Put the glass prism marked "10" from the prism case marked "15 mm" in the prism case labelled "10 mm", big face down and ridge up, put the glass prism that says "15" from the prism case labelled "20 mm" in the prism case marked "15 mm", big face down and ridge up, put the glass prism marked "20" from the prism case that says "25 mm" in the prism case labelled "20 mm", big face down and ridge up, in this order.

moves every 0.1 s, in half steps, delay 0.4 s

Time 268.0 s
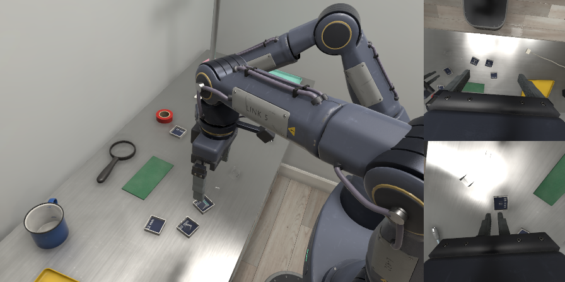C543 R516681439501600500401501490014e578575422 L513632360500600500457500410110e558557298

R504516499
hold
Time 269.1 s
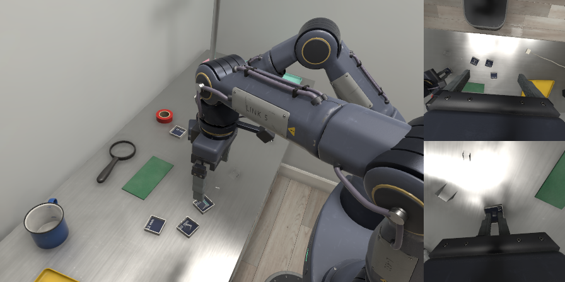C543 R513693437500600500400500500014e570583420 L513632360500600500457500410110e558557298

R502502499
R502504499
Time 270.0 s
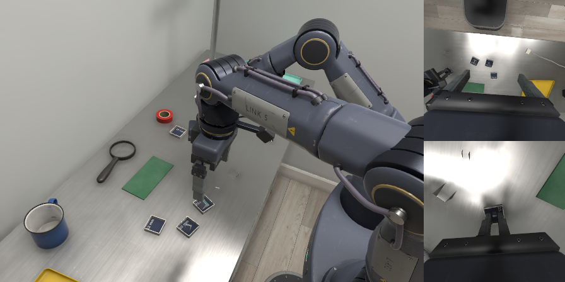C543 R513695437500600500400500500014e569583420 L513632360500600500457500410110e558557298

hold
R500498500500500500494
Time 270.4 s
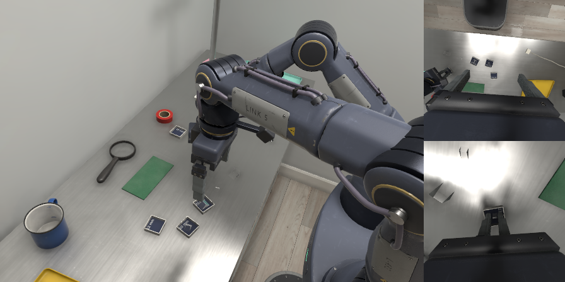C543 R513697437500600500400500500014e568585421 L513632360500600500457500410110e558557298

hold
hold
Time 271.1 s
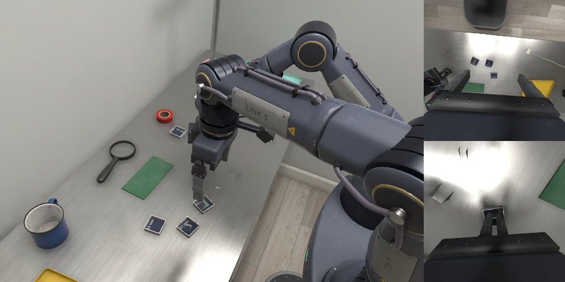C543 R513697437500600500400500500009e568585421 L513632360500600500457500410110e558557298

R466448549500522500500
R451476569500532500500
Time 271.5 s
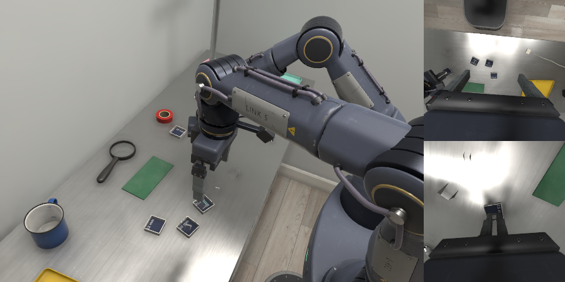C543 R512689438500600500400500502009e571581420 L513632360500600500457500410110e558557298

R446502577500536500500
R450508572501532502500
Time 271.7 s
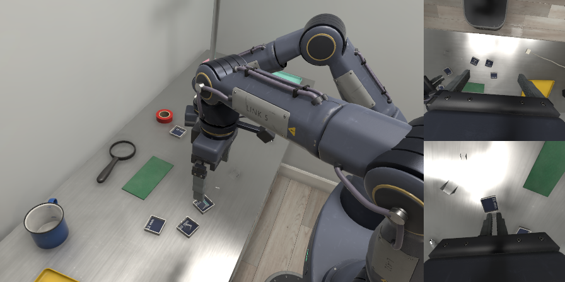C543 R509682442500600500400500509009e571581421 L513632360500600500457500410110e558557298

R460526558501526502500
R470542542503520501500
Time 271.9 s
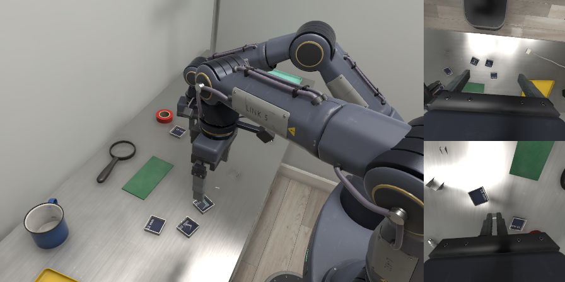C543 R502682450500600500402500522009e567588423 L513632360500600500457500410110e558557298

R484546522
R496538506501504502500
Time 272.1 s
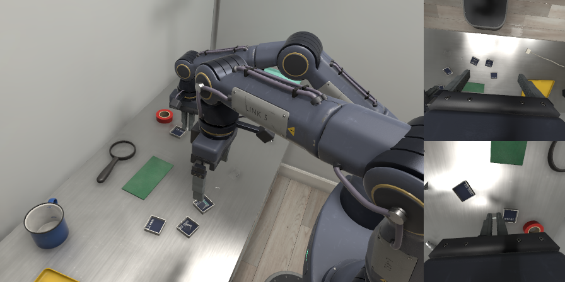C543 R496682458501600500406501535009e563597427 L513632360500600500457500410110e558557298

R500522500
R502508499
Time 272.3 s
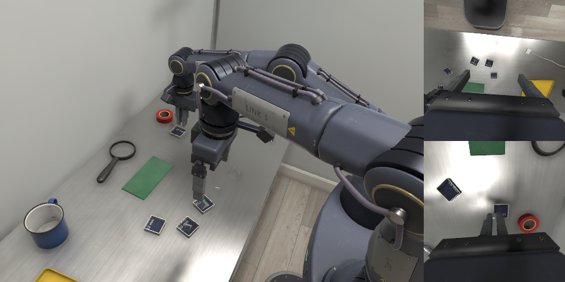C543 R492684465500600499410501544009e559607430 L513632360500600500457500410110e558557298

hold
hold
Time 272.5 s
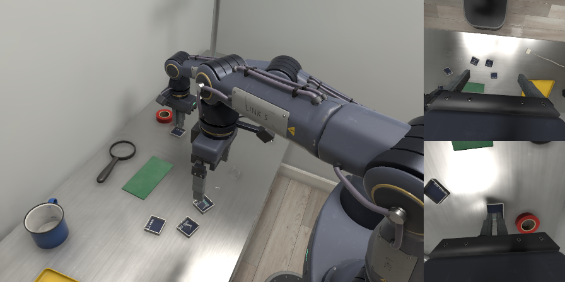C543 R490690468501600500412501548009e557614432 L513632360500600500457500410110e558557298

hold
hold
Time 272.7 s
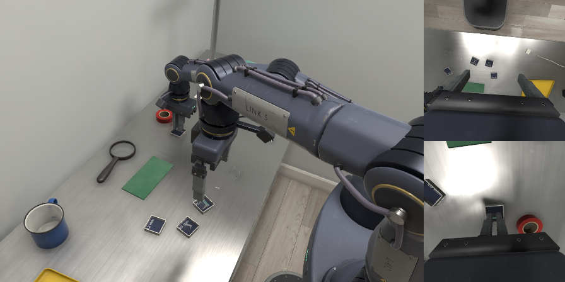C543 R489693468500600500413500548009e557616432 L513632360500600500457500410110e558557298

R502500499
R502506499
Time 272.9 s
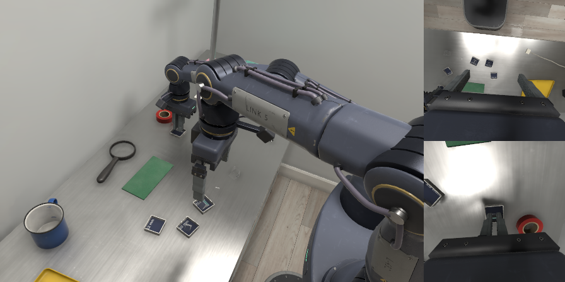C543 R489693468500600500413500548009e557616432 L513632360500600500457500410110e558557298

R502510499
R501508497
R501506497
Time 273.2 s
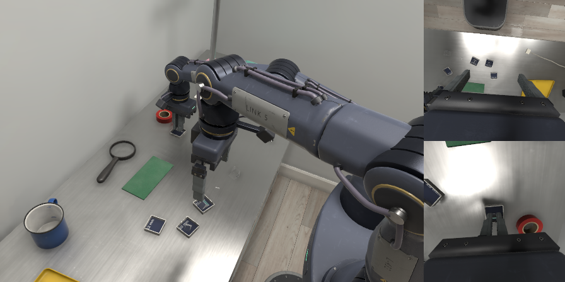C543 R489693468500600500412500548009e557616432 L513632360500600500457500410110e558557298

R501508497
R502508499
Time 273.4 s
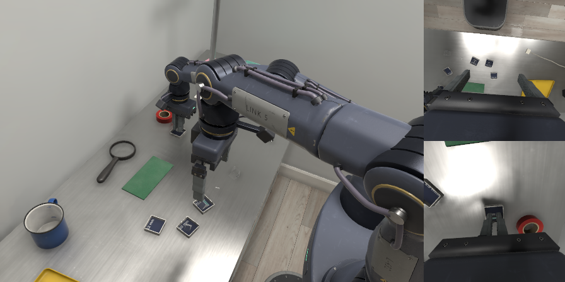C543 R489693468500600500412500548009e557616432 L513632360500600500457500410110e558557298

R502508499
R504504499500500500505
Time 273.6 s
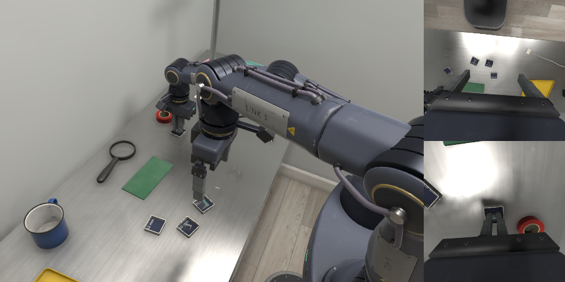C543 R489695468500600500412500548009e557617432 L513632360500600500457500410110e558557298

R504502499
hold
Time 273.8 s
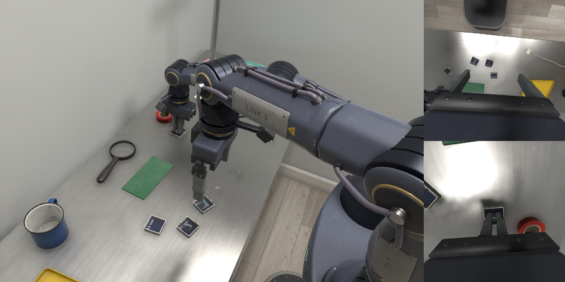C543 R489696468500600500412500548009e557618432 L513632360500600500457500410110e558557298

hold
hold
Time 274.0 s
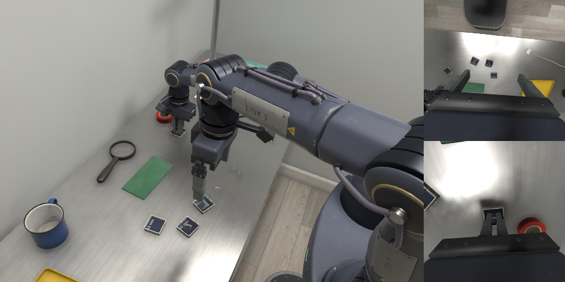C543 R489697468500600500412500548009e557618432 L513632360500600500457500410110e558557298

hold
R501472497
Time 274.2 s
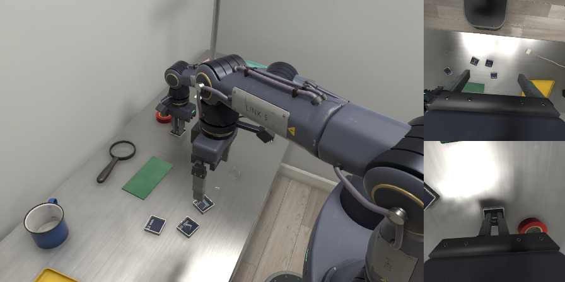C543 R489697468500600500412500548014e557618432 L513632360500600500457500410110e558557298

R503446495500500500504
R503428478499498503500
R508430455495496504500
R511450420489496506500
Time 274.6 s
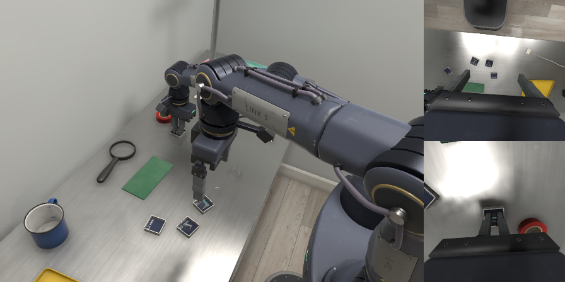C543 R489697468500600500412500548014e557618432 L513632360500600500457500410110e558557298

R513478394485494507500
R515496381484492508500
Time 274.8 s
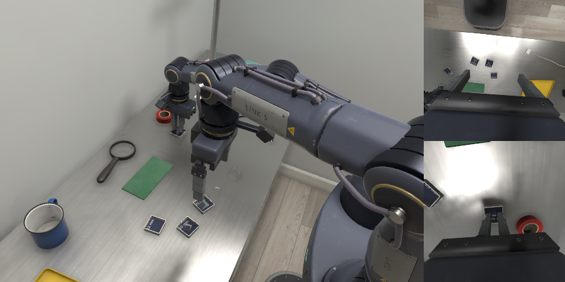C543 R489692468500600500412500548014e557616432 L513632360500600500457500410110e558557298

R515498381484492508500
R516498383484494508500
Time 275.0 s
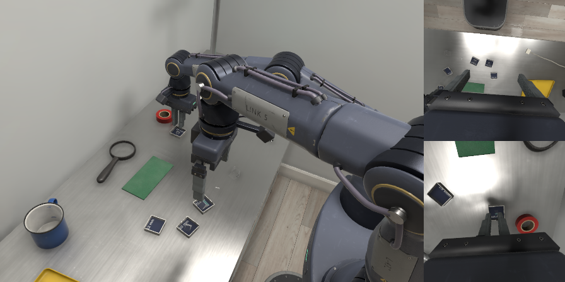C543 R490685464499600498412500547014e559608430 L513632360500600500457500410110e558557298

R513496382482494508500
R514496379482494508500
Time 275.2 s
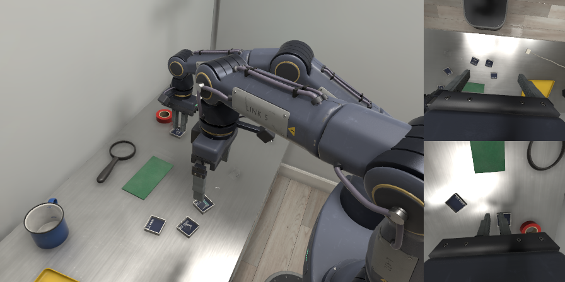C543 R491682453496600493411500546018e561599426 L513632360500600500457500410110e558557298

R515496381484492508500
R514498377484492508500
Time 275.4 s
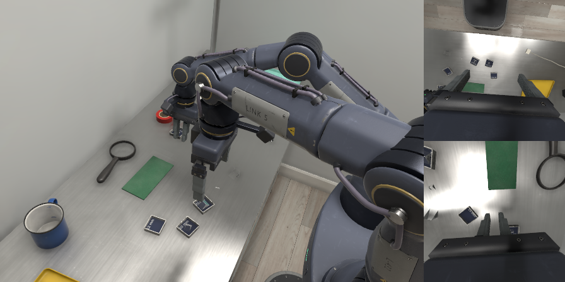C543 R493682441494599487410500543018e564592423 L513632360500600500457500410110e558557298

R513496382483492506500
R516496383481494506500
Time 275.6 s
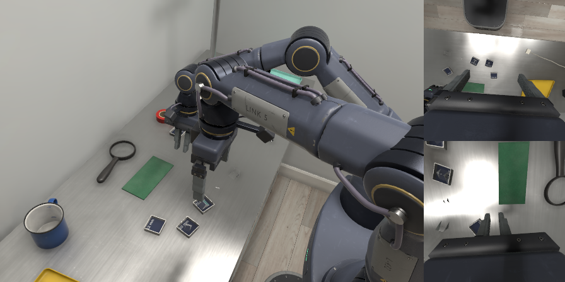C543 R494682428491598481409500541018e566587421 L513632360500600500457500410110e558557298

R515496381481494506500
R516498383484492508500
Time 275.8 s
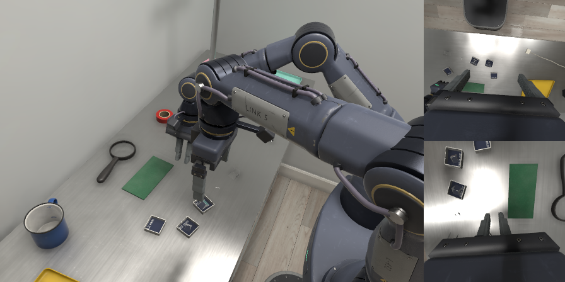C543 R496682416489596475408500539018e568584418 L513632360500600500457500410110e558557298

R515502387483492506500
R514518409485494505500
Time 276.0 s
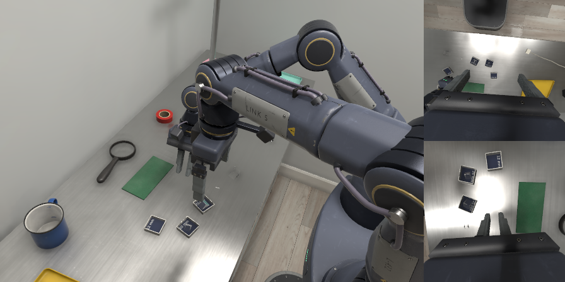C543 R497682404488594469407500536018e569582416 L513632360500600500457500410110e558557298

R511534431489496504500
R506544462
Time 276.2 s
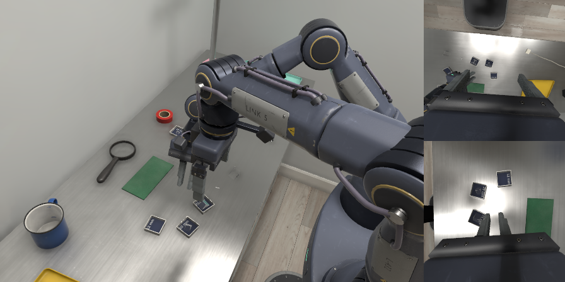C543 R499682392487592463406500534018e570580414 L513632360500600500457500410110e558557298

R504542486
R502526499
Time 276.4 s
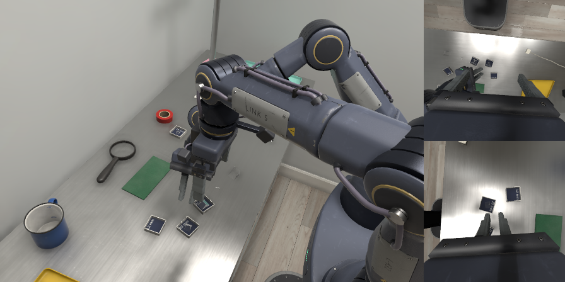C543 R501682380486589457405500531018e570580413 L513632360500600500457500410110e558557298

R503510501
hold
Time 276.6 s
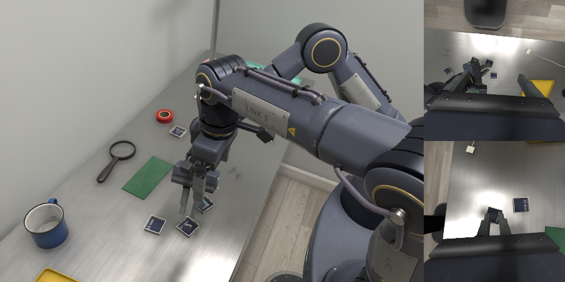C543 R502685372486587453405500530018e568582412 L513632360500600500457500410110e558557298

hold
hold
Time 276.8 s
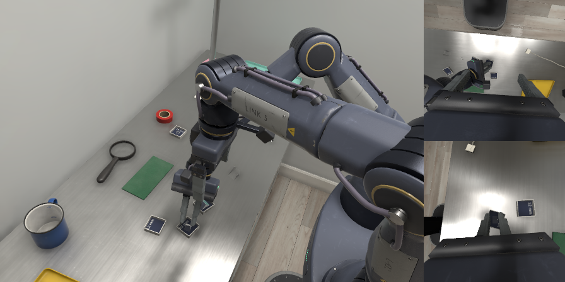C543 R502690370485587453404500530018e565585412 L513632360500600500457500410110e558557298

R503500501
R503504501
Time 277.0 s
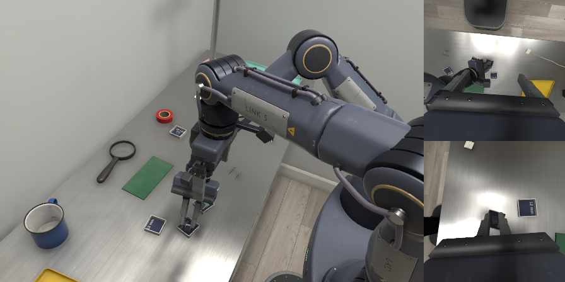C543 R502691370485587453404500530018e565585412 L513632360500600500457500410110e558557298

R503506501
R501506502
R500506500
R502508499
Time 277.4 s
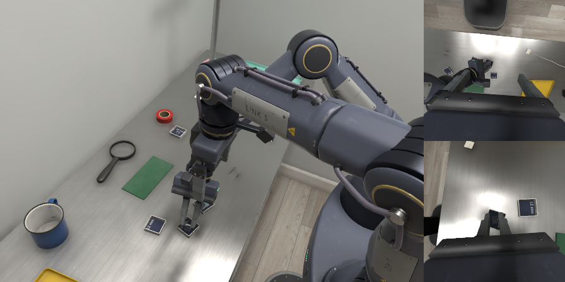C543 R502692370485587452404500530018e565586412 L513632360500600500457500410110e558557298

R502508499
R503506501
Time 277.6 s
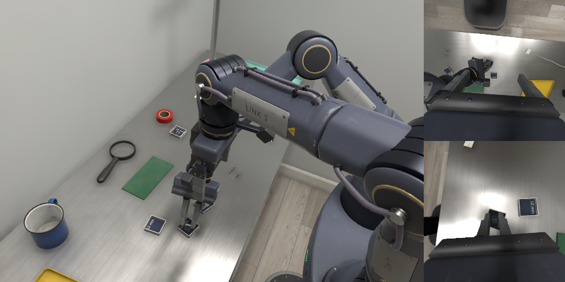C543 R502692370485587452404500530018e565586412 L513632360500600500457500410110e558557298

hold
R502500499
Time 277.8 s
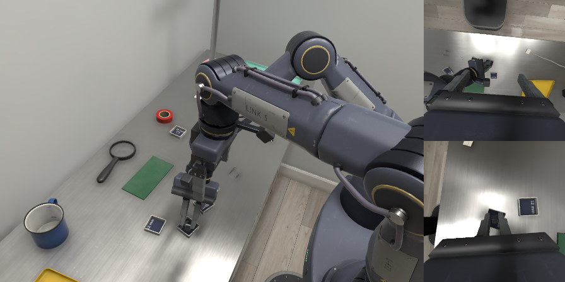C543 R502693370485587452404500530018e564587412 L513632360500600500457500410110e558557298

R502500499500500500494
hold
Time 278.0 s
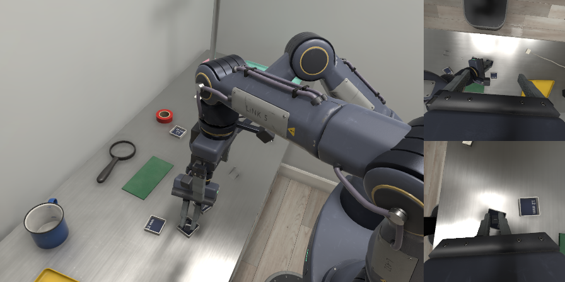C543 R502694370485587452404500530018e564587413 L513632360500600500457500410110e558557298

hold
hold
